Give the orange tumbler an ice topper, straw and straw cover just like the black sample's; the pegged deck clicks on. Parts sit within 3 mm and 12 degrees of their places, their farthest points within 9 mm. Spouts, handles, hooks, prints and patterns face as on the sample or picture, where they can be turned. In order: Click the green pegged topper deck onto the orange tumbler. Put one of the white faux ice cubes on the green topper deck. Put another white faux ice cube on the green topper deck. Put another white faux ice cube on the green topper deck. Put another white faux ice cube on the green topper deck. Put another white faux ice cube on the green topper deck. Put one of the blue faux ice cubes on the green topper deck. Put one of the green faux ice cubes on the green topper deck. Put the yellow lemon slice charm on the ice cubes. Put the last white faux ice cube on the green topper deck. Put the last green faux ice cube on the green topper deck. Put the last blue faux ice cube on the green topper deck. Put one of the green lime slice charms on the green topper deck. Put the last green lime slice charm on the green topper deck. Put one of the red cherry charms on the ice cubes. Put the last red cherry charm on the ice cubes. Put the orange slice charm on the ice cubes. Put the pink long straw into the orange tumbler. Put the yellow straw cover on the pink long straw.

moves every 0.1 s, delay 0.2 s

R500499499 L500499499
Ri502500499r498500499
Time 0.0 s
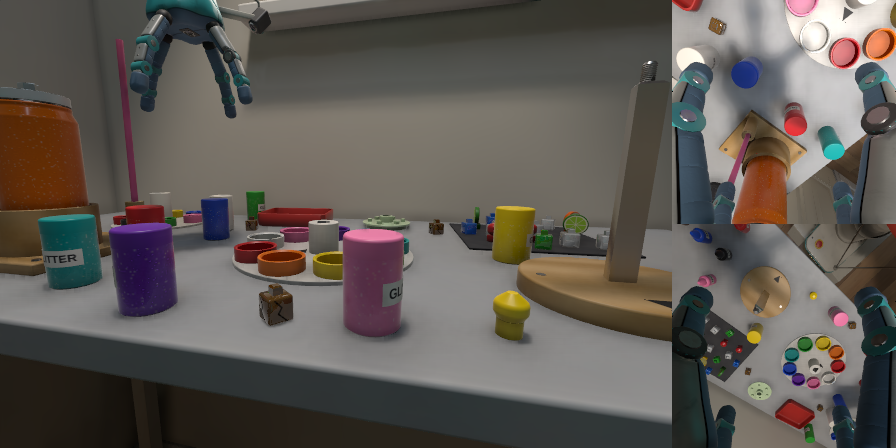C510 R545445298500600500405500530126t500427623i572500623m500572623r428500623e583414240 L455483347500600499596500471126t500573623i573500623m500427623r427500623e401443303 E517509

Ri509500496r491500496
Ri512500494r488500494
Ri520500488r480500488
hold
Ri512500491r488500491
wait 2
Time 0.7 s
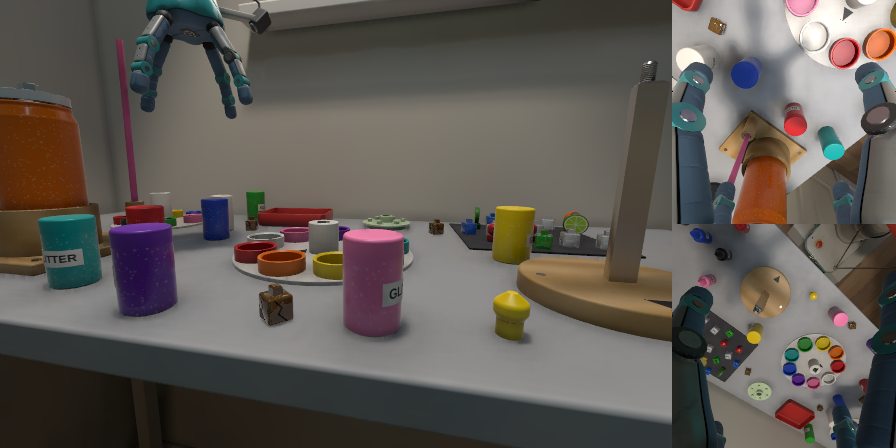C510 R545445298500600500405500530126t500427623i591500613m500572623r409500613e583414240 L455483347500600499596500471126t500573623i573500623m500427623r427500623e401443303 E517509

R501499498t500501500m500499500 L500498498
R510501496t500509500m500491500 L500497492
R522504493t500512500m500488500 L501496482
R536508490t500511500m500489500 L504495467
R546511487t500508499m500490499e537506480 L506494455
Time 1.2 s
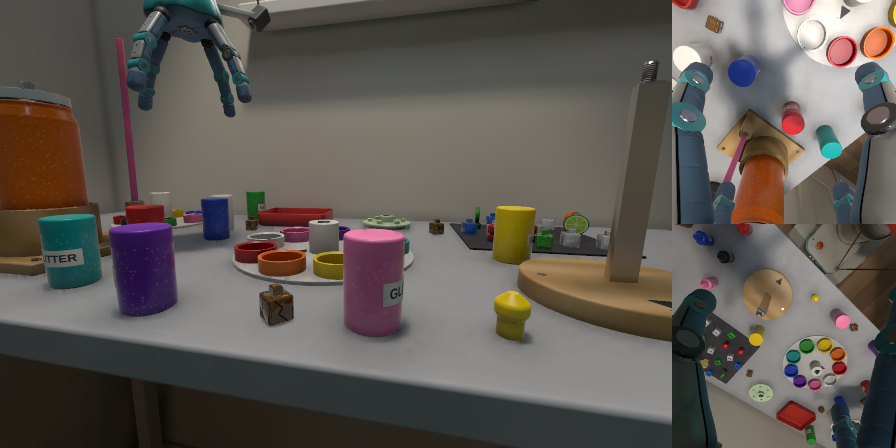C510 R548446297500600500405500530121t500432624i595500610m500567624r405500610e585414239 L456483345500600499596500471126t500573623i573500623m500427623r427500623e400443303 E517509

R551512486t500506500m500489500e538507476 L506494451
R550512485t500505500m500489500e536510477 L505494454
R546512487t500506500m500488500e532512480 L504496467
R540510489t500507500m500489500e526512483 L502497481
R525505493t500508500m500489500 L500498491
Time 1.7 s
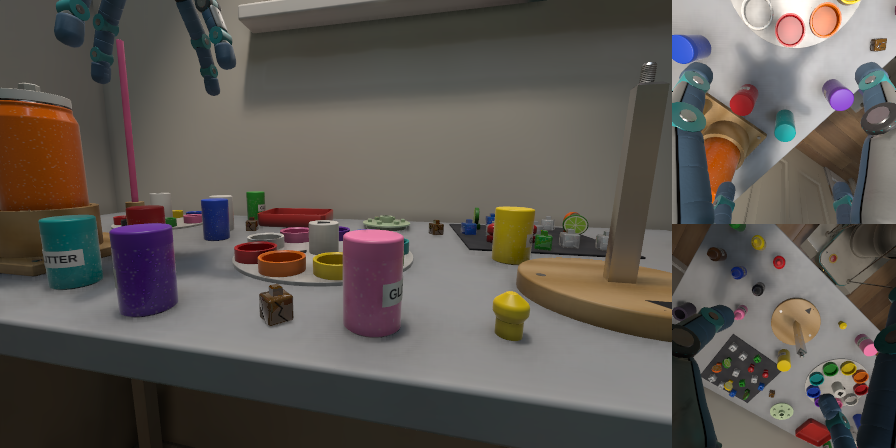C510 R574453290499600500405499530093t500445623i595500610m500551623r405500610e604418229 L459481323500600500596500470126t500573623i573500623m500427623r427500623e393440297 E517509

R510501497t500508500m500488500
Rt500508500m500488500
Rt500507500m500488500 L500499500
Rt500511500m500488500
Rt500512500m500494500
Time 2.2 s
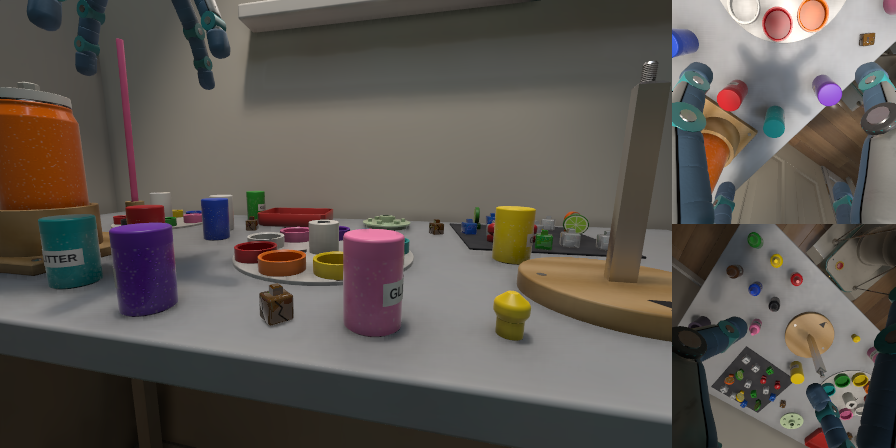C510 R583455288499600500405500530065t500456623i595500610m500534624r405500610e612422224 L459481319500600500596500471126t500573623i573500623m500427623r427500623e393440295 E517509

Rt500512500m500495500
Rm500498499
R499498498t500508497i500500499m500484494r500500499 L500498499
R499497498t500503500i502500498m500499500r498500498 L500497499
Rt500508497i501500499m500490496r499500499
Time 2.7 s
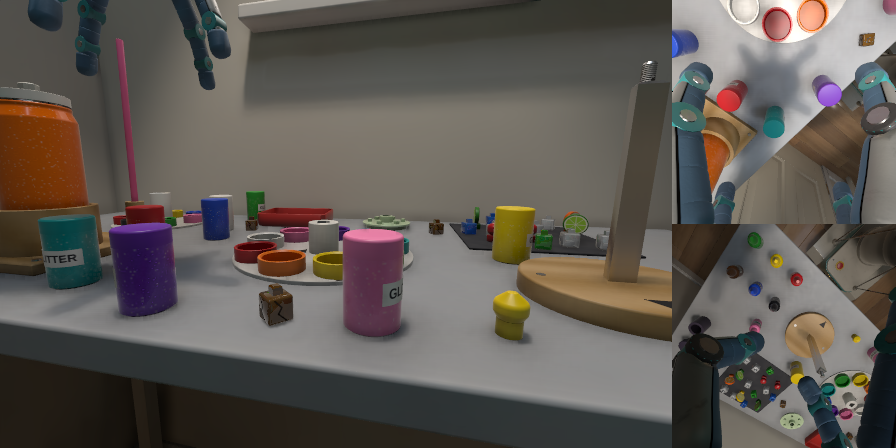C510 R583455288500600500405500530040t500471623i595500610m500525623r405500610e612422224 L459481319500600500596500470126t500573623i573500623m500427623r427500623e393440295 E517509

Rt500517493i499500500m500481489r501500500
Rt500501500i503500498m500501500r497500498
Rt500495503m500511504
R500499499i503500497r497500497 L499498499
R500500499i503500497r497500497 L499496498
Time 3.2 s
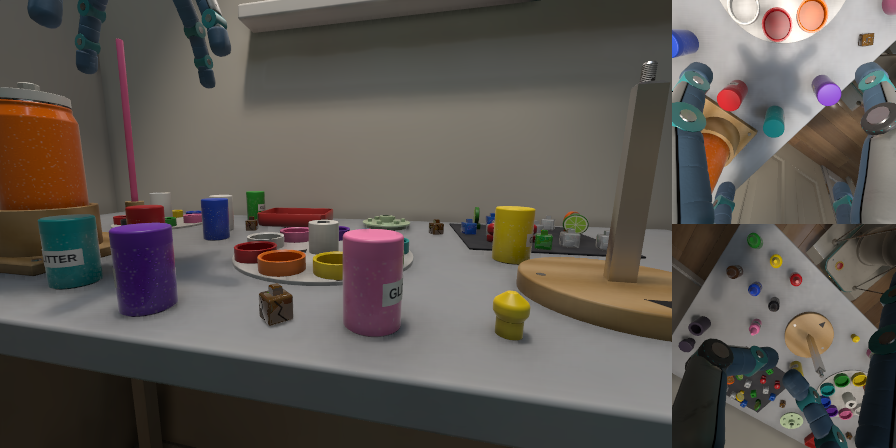C510 R583455288500600500405500530015t500483620i592500612m500511618r408500612e612422224 L459480319500600500596500470126t500573623i573500623m500427623r427500623e393440295 E517509

Ri503500497r497500497e501495499 L500492498e499502505
Ri502500498r498500498e502492498 L500489499e500502507
Re502490498 L499488500e500498506
R500500500e503490498 L500486499e500496505
Ri502500498r498500498e503488498 L500484498e501493504
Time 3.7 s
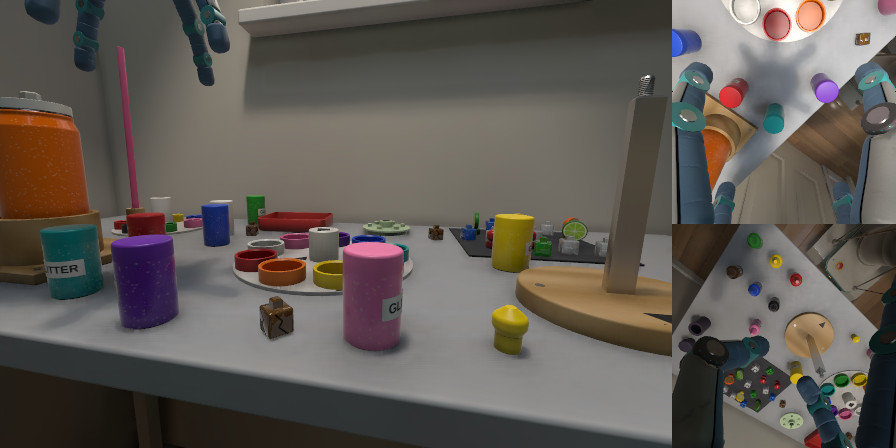C510 R583458288500600500405500530035t500476623i592500612m500524623r408500612e612423224 L459480319500600500596500471126t500573623i573500623m500427623r427500623e393443297 E517509

Ri502500498r498500498e503486498 L500483499e501491503
Re503485498 L500481499e501489503
Re503485499 L500479499e501488503
Re503484499 L500478499e501487503
Re503484499 L500478500e501487503
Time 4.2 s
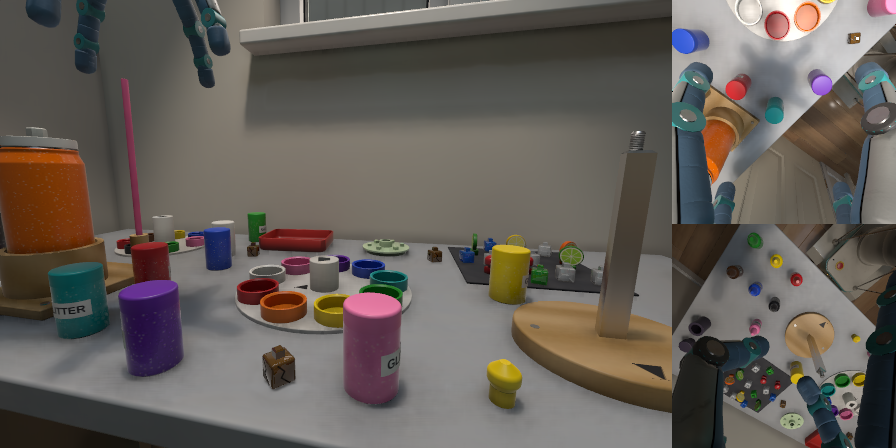C510 R583468288500600500405500530035t500476623i590500614m500524623r410500614e614425223 L459480319500600500596500471126t500573623i573500623m500427623r427500623e393448299 E517509

Re503484500 L500478500e501487502
Re502484500 L500479499e501487502
Re502484500 L500480499e501487502
Re502484501 L500480499e501488502
R500498500e502484501 L499481499e501488502
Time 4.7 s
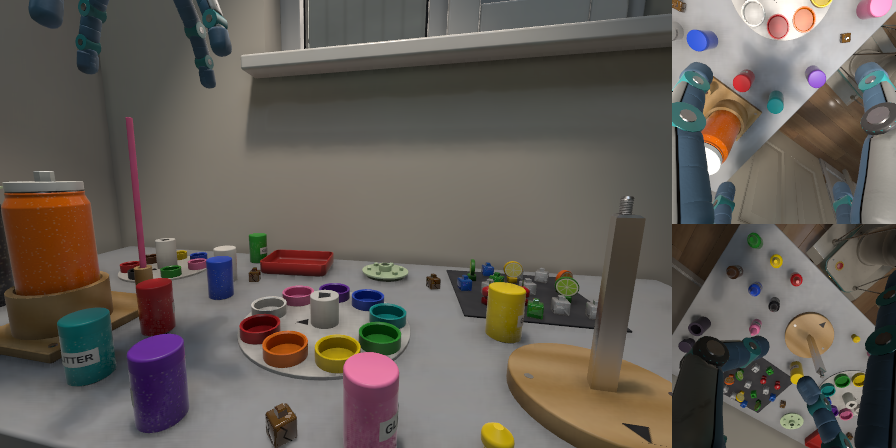C510 R583480288499600500405500530035t500476623i590500614m500524623r410500614e615428223 L459480319500600500596500471126t500573623i573500623m500427623r427500623e394452301 E517509

Re502486501 L500484500e501490503
R499498499e501489501 L500486500e501493503
Re501491501 L500487499e501495503
L500490499e501496502
L500493499e502500503
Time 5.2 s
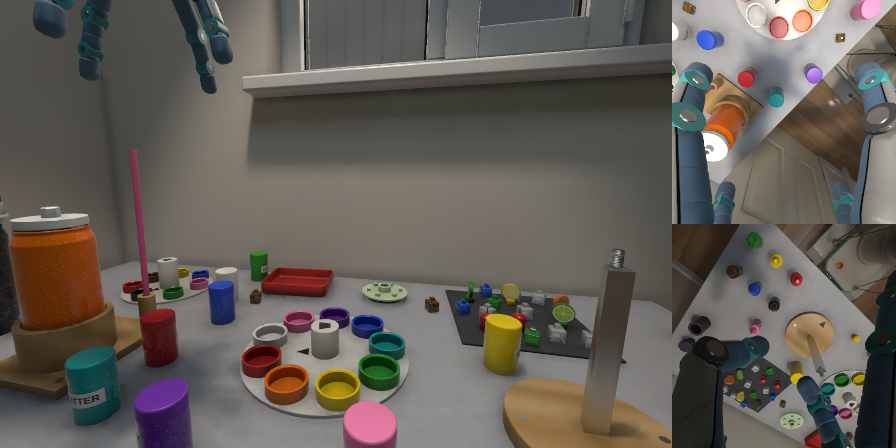C510 R583489289499600500405500530035t500476623i590500614m500524623r410500614e616430224 L459481320500600500596500471126t500573623i573500623m500427623r427500623e395456303 E517509

R500498499 L500495499e502505504
hold
hold
hold
B498500503
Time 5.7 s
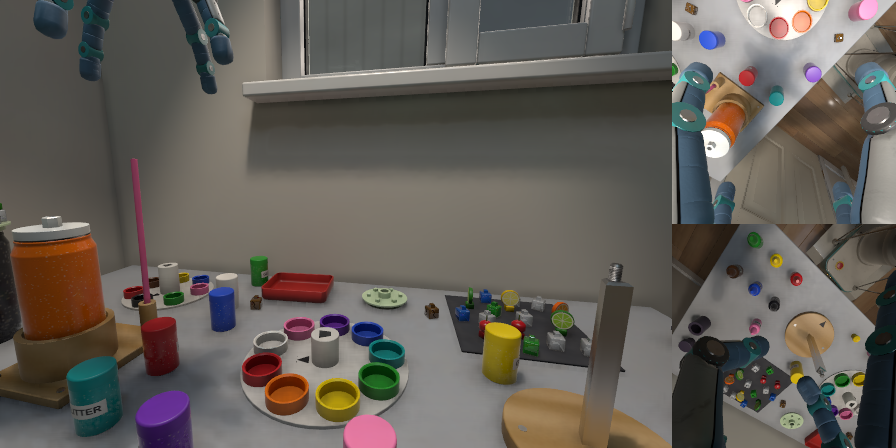C510 R583492289499600500405500530035t500476623i590500614m500524623r410500614e616430224 L459482320500600500596500471126t500573623i573500623m500427623r427500623e396458304 E517509

B492500513
B485500528
R498497497 L497498496 B477500541
R498497498 B470501553
B465501566
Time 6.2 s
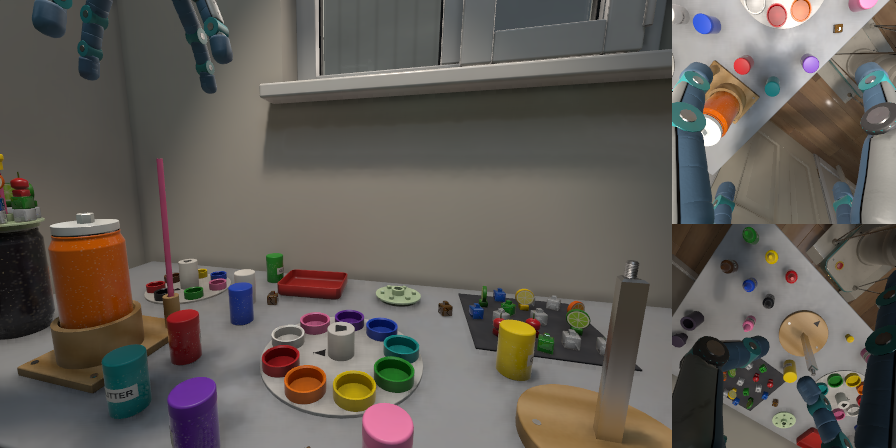C510 R583491288499600499405500530035t500476623i590500614m500524623r410500614e616430223 L459481320499600500596500471126t500573623i573500623m500427623r427500623e398458306 E517509

R499499500 L499498499 B460502579
B459503585
B459504593
B460504596
B462505593
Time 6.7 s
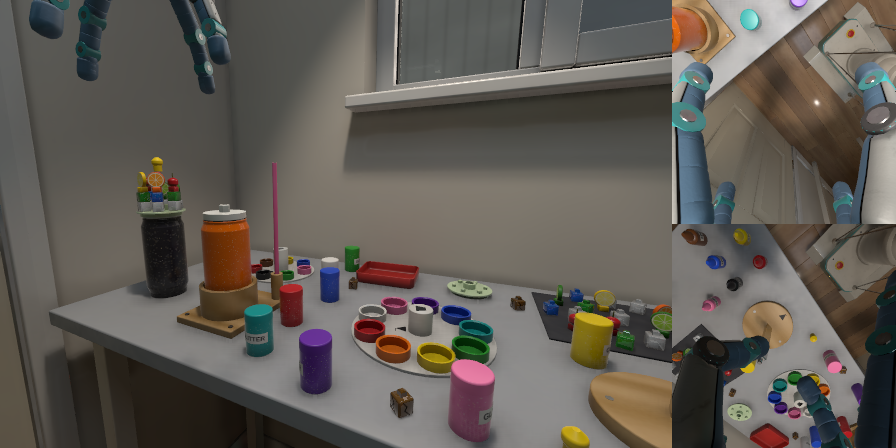C510 R583491289499600500405500530035t500476623i590500614m500524623r410500614e617430224 L459481320500600500596500471126t500573623i573500623m500427623r427500623e399459309 E517509

B468508584
B475509574
B483510563
B490511550
B500512535
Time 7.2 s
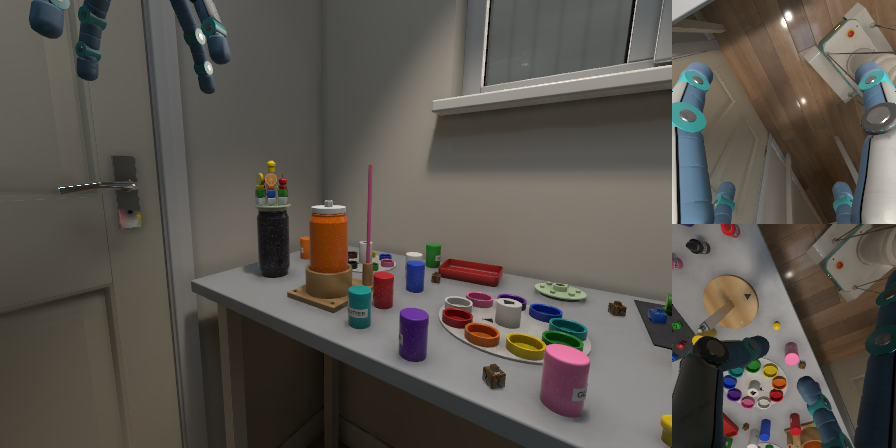C510 R583491289500600500405500530035t500476623i590500614m500524623r410500614e616430224 L459481320500600500596500471126t500573623i573500623m500427623r427500623e398458307 E517509

R501499500 L501499501 B513513526
L501500503 B526513519
B537512510
R503500500 B547511514
B556512521
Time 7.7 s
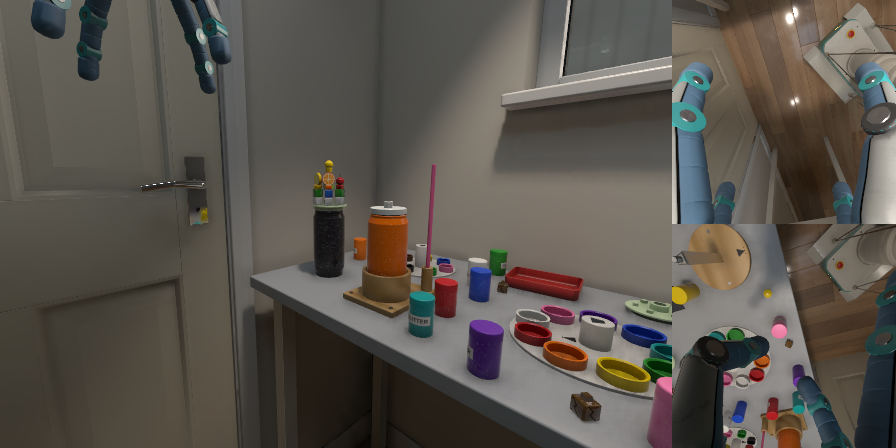C510 R583491289500600500405500530035t500476623i590500614m500524623r410500614e616430221 L459482320500600500596500471126t500573623i573500623m500427623r427500623e397458303 E517509

B562512528
B566512532
B565512531
B563513526
B559514521
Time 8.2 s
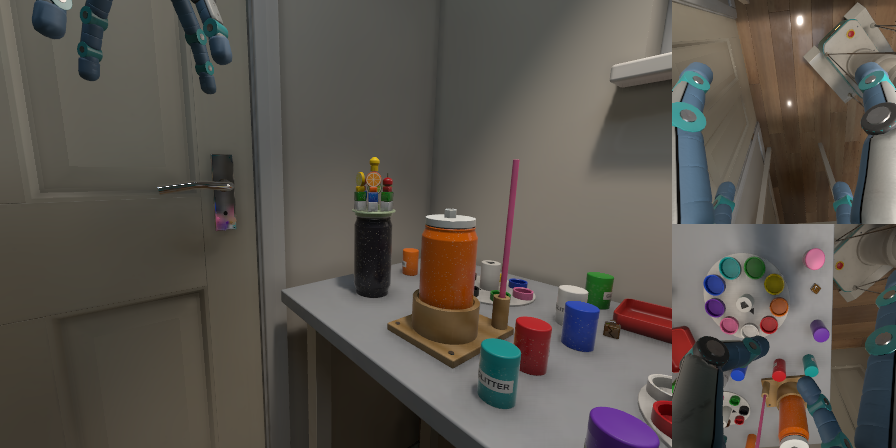C510 R583492289499600500405500530035t500476623i590500614m500524623r410500614e615430219 L459481320499600500596500471126t500573623i573500623m500427623r427500623e397458303 E517509

B550514515
R500498498 L500498498 B540515508
B528516498
B515517487
L499498497
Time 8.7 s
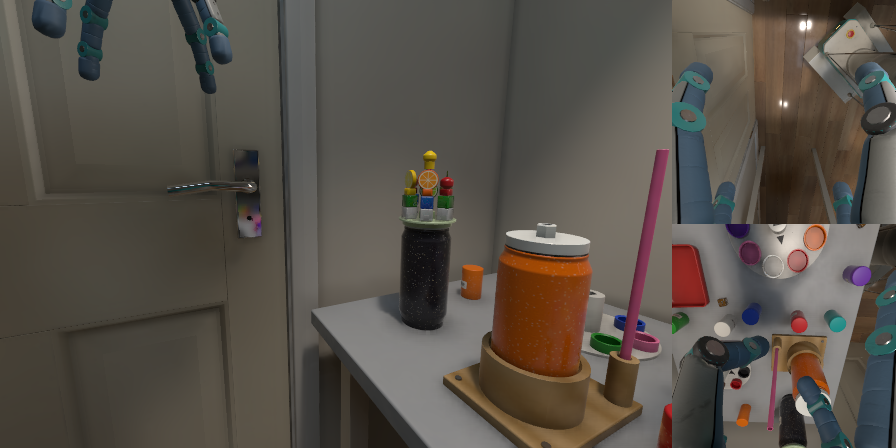C510 R583492289499600499405500530035t500476623i590500614m500524623r410500614e616430221 L459481320499600499596500471126t500573623i573500623m500427623r427500623e396458303 E517509

hold
hold
L499499500
hold
hold
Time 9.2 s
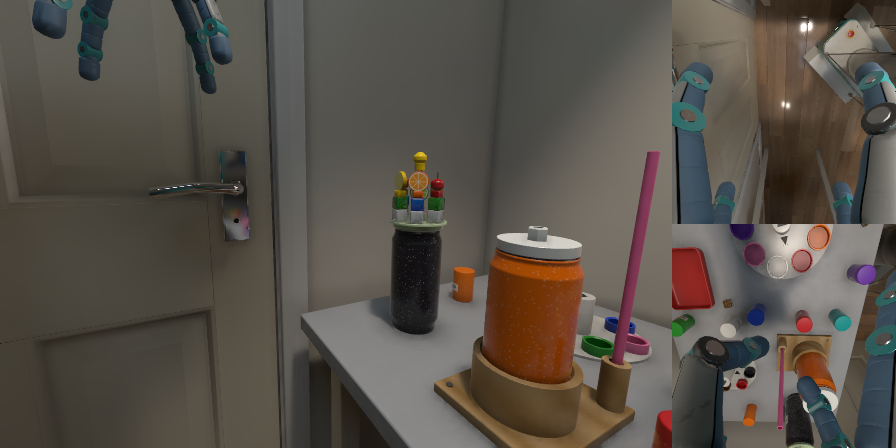C510 R583491288499600500405500530035t500476623i590500614m500524623r410500614e616430224 L459481320500600500596500471126t500573623i573500623m500427623r427500623e396458304 E517509

hold
hold
B500500500 E497500
E481502
E453505
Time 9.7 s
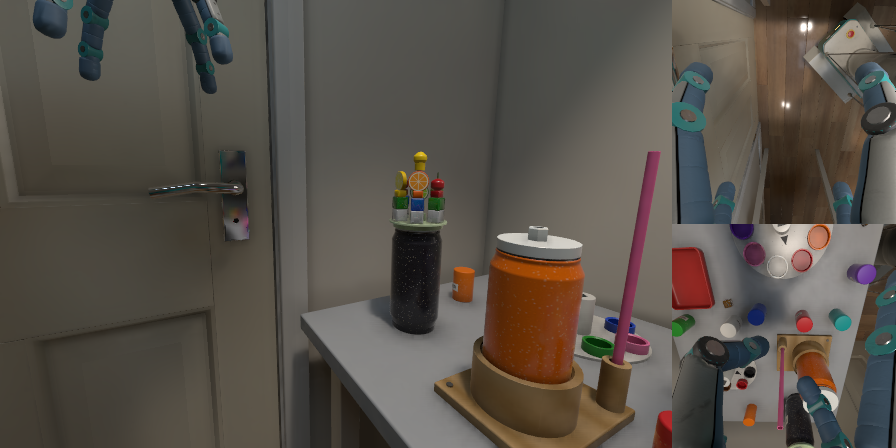C510 R583491289499600500405500530035t500476623i590500614m500524623r410500614e616430224 L459481320499600500596500471126t500573623i573500623m500427623r427500623e396458304 E517509

E419509
E389513
E369515
E362516
E368515
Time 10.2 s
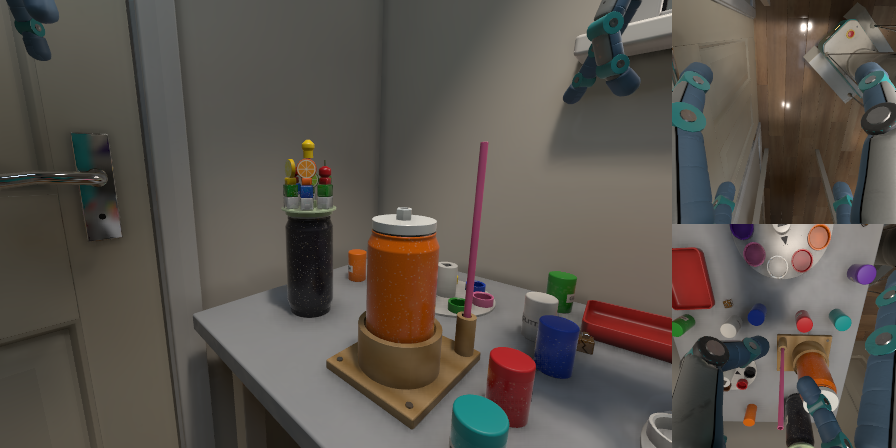C512 R555490314500600499400500494035t500476623i590500614m500524623r410500614e609429265 L428480298500600500600500507126t500573623i573500623m500427623r427500623e375457261 E496512

E387512
E417509
hold
hold
hold
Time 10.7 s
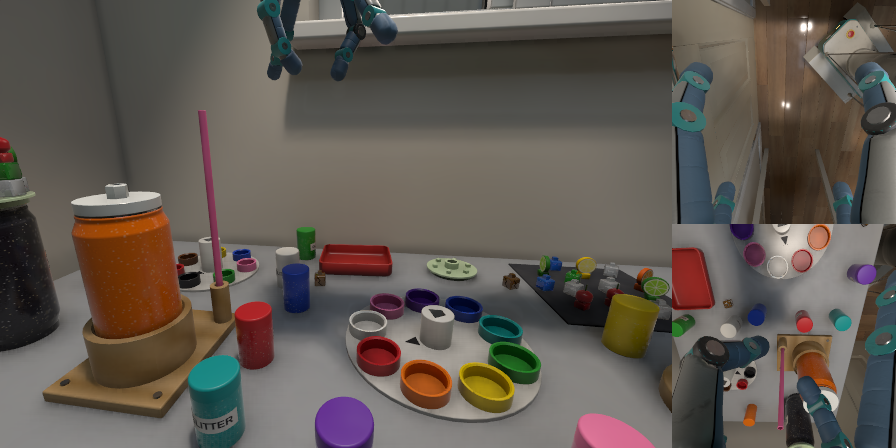C516 R492489328500600499422500437035t500476623i590500614m500524623r410500614e564427321 L399479242500600499577500564126t500573623i573500623m500427623r427500623e377456181 E461516

hold
hold
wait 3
R501500501
R501503503499500501500
R501508507498499501500
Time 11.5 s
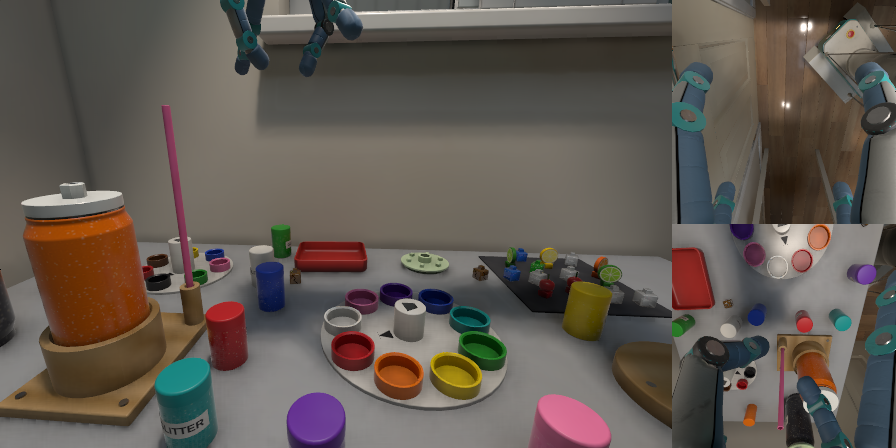C517 R488488328500600499425500434035t500476623i590500614m500524623r410500614e560427323 L398478237500600499574500567126t500573623i573500623m500427623r427500623e379455175 E458516

R502512511498499501500e503514511
R503516514498499502500e506519514
R505520517497500503500e509522514
R508523520497500503500e511525515
R510526522497500503500e512527515
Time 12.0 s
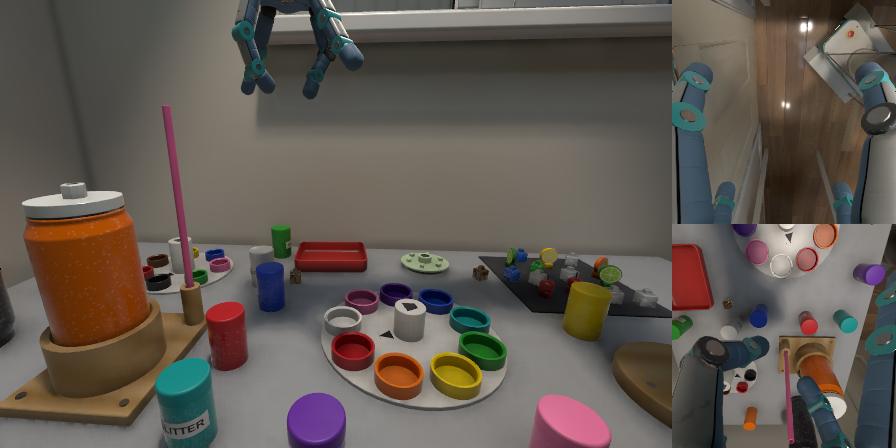C517 R489494333498600496426496433035t500476623i590500614m500524623r410500614e562433328 L398479237500600499574500567126t500573623i573500623m500427623r427500623e379455175 E458516

R513530525497501503500e515528513
R518533527498501503500e518528511
R522534527499502503500e521531510
R526534527499503502500e522530507
R531535528500503501500e523528504
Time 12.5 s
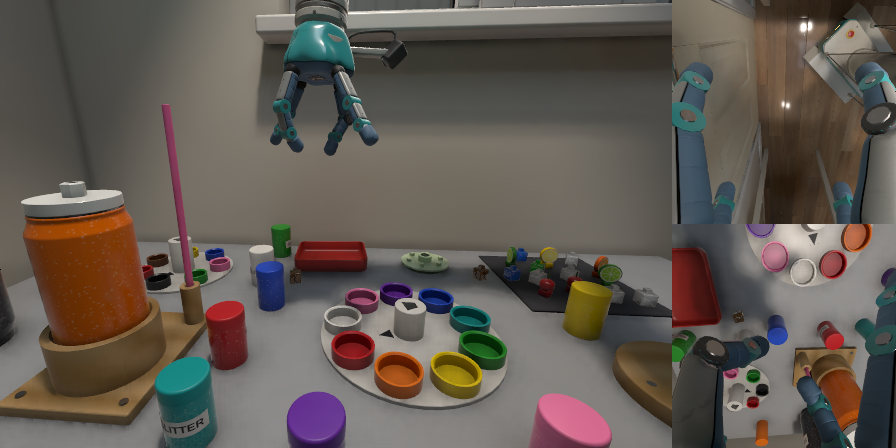C517 R495510346492599490426488434035t500476623i590500614m500524623r410500614e569447335 L398478237500600499574500567126t500573623i573500623m500427623r427500623e379455175 E458516

R534534527501503500500e524525501
R538532525502504499500e525521498
R540530523503504498500e524518496
R541528520503503498500e522516495
R541525517503502497500e522513493
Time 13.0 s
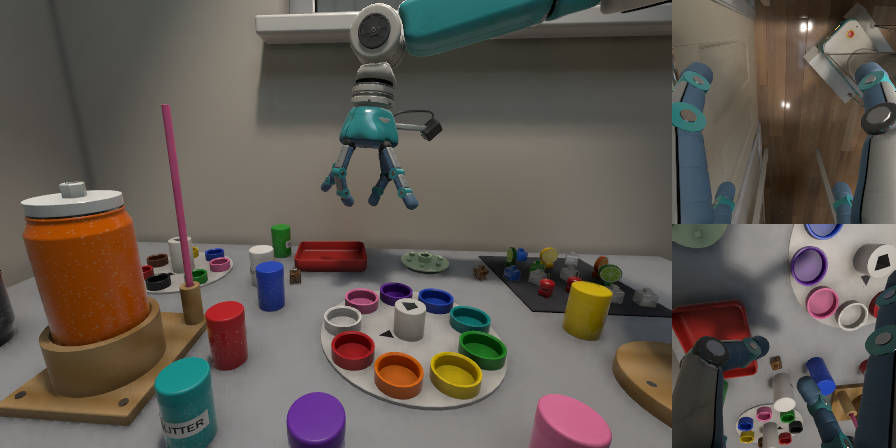C517 R512530361491599491422487438035t500476623i590500614m500524623r410500614e582462337 L398478237500600499574500567126t500573623i573500623m500427623r427500623e379455175 E458516

R539520515503502496500e519510493
R536516512503502496500e515507494
R532513510503502497500e513504494
R526509507502501497500e510503495
R519506504502501497500e508503496
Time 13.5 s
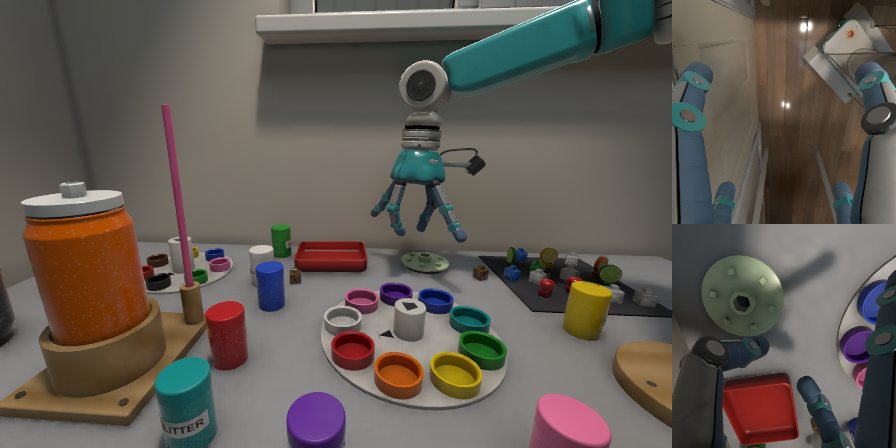C517 R534544370496600497419495442035t500476623i590500614m500524623r410500614e594468333 L398478237500600499574500567126t500573623i573500623m500427623r427500623e379455175 E458516

R512503503
R506500501
hold
R500499499
hold
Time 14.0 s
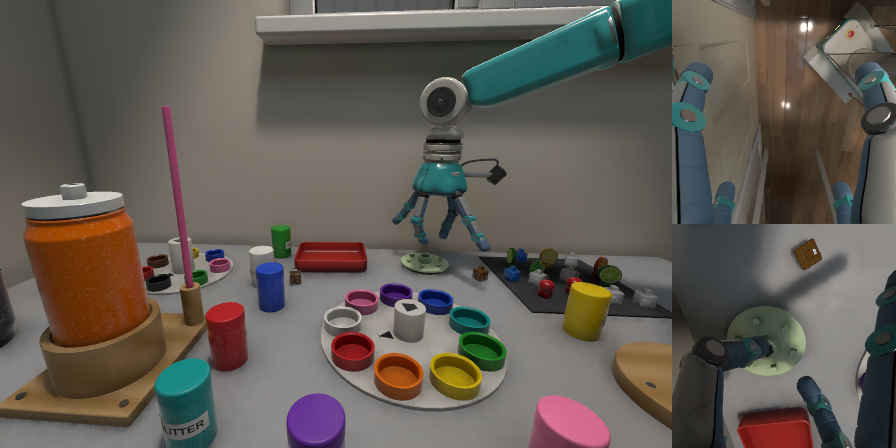C517 R543547373500600500418500443035t500476623i590500614m500524623r410500614e597470331 L398479237500600499574500567126t500573623i573500623m500427623r427500623e379456175 E458516

hold
hold
R499499504
R498499509
R498498511
